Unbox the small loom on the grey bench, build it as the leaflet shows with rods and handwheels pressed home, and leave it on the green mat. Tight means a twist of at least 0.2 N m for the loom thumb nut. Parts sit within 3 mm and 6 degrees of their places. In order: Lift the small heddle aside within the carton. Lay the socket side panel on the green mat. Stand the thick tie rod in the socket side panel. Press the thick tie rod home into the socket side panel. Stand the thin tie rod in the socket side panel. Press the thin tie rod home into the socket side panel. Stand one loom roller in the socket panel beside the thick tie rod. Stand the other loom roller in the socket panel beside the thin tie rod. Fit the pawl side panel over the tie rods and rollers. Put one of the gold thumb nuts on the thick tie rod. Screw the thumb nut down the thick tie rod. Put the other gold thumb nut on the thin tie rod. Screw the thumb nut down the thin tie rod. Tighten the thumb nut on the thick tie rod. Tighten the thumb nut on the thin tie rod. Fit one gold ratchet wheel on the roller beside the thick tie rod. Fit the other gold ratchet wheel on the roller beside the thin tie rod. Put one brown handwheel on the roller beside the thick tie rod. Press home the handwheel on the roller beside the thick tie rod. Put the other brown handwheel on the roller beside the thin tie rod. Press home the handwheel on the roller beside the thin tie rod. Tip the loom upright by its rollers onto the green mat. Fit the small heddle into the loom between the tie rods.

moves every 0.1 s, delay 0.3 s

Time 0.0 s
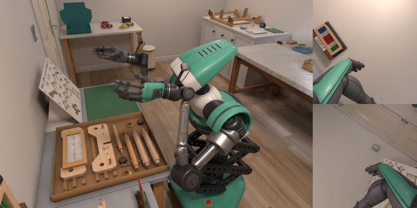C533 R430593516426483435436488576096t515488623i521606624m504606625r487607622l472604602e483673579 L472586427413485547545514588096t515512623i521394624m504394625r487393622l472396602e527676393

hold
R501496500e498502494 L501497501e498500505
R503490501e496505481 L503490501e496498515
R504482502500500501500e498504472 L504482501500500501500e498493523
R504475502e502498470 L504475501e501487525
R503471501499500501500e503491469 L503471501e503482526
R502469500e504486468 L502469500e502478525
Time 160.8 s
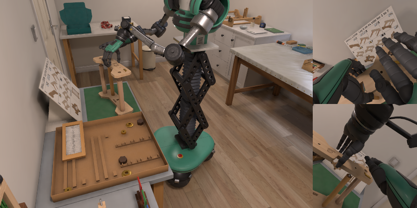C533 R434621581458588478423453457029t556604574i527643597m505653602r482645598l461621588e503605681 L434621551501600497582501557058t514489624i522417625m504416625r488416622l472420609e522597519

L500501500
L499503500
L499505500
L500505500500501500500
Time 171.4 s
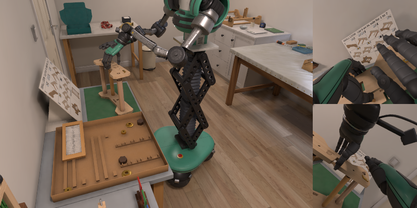C533 R434621581458588478423453457029t556604574i527643597m505653602r482645598l461621588e503605681 L434624551496600504583501555058t514489624i521417625m503416625r488416621l473420609e526600518

L500501501499500499500t502465492i500520497m501511499r499505500l499501500
L500502501498500499500
L500502500498500499500
L500502500498500498500
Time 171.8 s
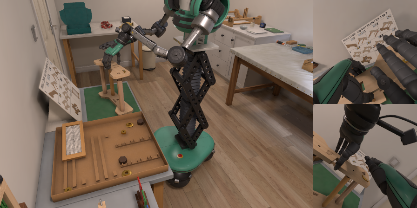C533 R434621581458588478423453457029t556604574i527643597m505653602r482645598l461621588e503605681 L434624551498600503583500555058t514489624i521417625m504416625r488416622l472420609e525600518

hold
L500500500499500500500
L500500500
hold
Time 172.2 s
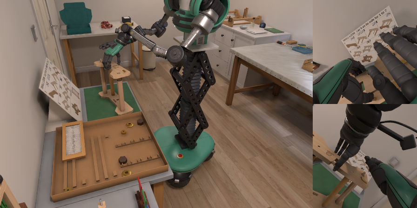C533 R434621581458588478423453457029t556604574i527643597m505653602r482645598l461621588e503605681 L434625551500600500583500555058t514489624i521417625m504416626r487416622l472421609e524599519

L500500500501500500500
hold
hold
hold
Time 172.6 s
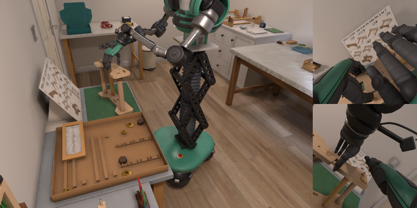C533 R434621581458588478423453457029t556604574i527643597m505653602r482645598l461621588e503605681 L434626551500600500583500555058t514489624i521417625m504416626r487416622l472421609e524600519

L500499501500500500500
L501498501499500500500t503465492r500505500
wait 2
L500499501
L499499502500499500500
